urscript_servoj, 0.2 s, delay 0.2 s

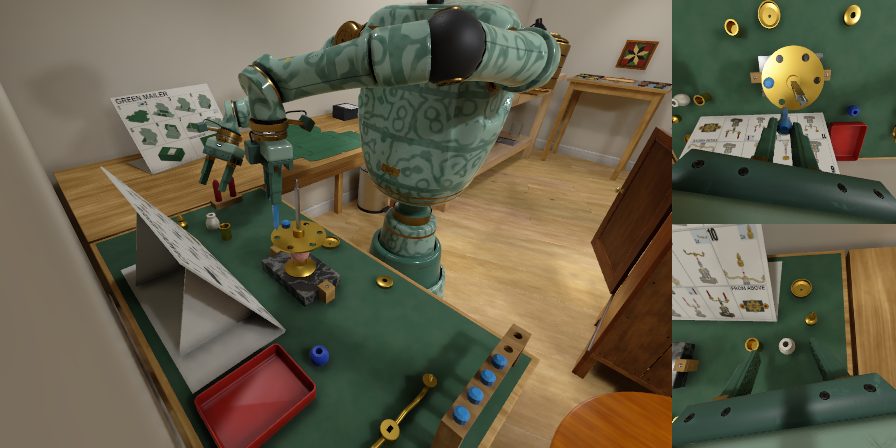R joints 22 62 -31 110 65 -63 -141, 504 -350 133, 57 15 -81, 25 -97 0, 68. L joints 105 3 -109 72 130 -88 77, 516 -16 235, 2 0 -100, 26 96 0, 20. Torso joints 353. Base. Camera 830 487 546, -59 -60 -54, -73 69 3
servoj([0.3889, 1.0817, -0.5427, 1.9185, 1.1282, -1.1009, -2.4662]) # right
rq_move(96) # right
servoj([1.8300, 0.0466, -1.9082, 1.2499, 2.2603, -1.5445, 1.3369]) # left
rq_move(209) # left
set_torso([0.353])
set_base([0.000, 0.000, 0.0000])

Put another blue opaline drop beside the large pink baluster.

servoj([0.3883, 1.0822, -0.5424, 1.9181, 1.1289, -1.0987, -2.4680]) # right
servoj([1.8233, 0.0236, -1.9048, 1.2162, 2.2811, -1.5601, 1.3348]) # left
rq_move(255) # left
set_base([0.000, 0.000, -0.0003])
